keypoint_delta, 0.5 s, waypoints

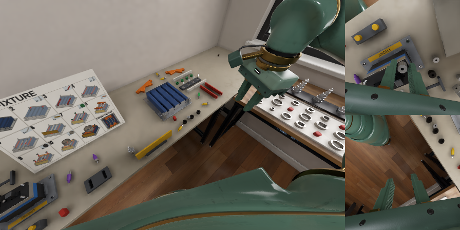R 218 254 244, 0 100 0, -22 0 98, 34. L -566 451 -42, 1 100 -1, -100 1 4, 23. Base. Camera 551, 0 80 61, 100 0 0

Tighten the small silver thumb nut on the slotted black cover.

R499500500 L499501500512499483489500517 B500500500
